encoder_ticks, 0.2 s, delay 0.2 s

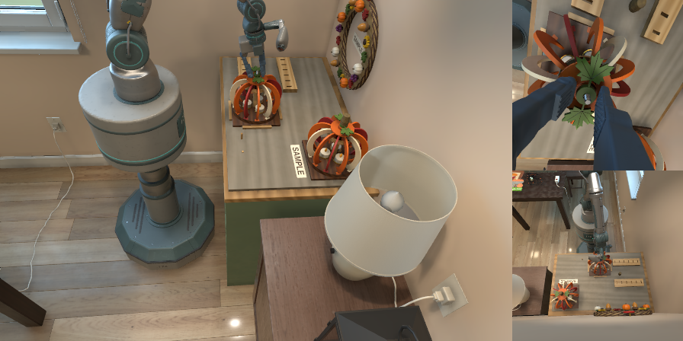R joints -12 17 129 -7 23 106, 470 80 1022, 19 -1 -98, 98 3 19, 30. Torso joints 254. Base. Camera 321 -987 1755, 10 63 -77, 99 -8 6
1914,2242,3520,1968,2306,3256,30,254,0,0,2048

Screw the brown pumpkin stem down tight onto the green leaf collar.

1877,2206,3449,1993,2430,3086,36,254,0,0,2048
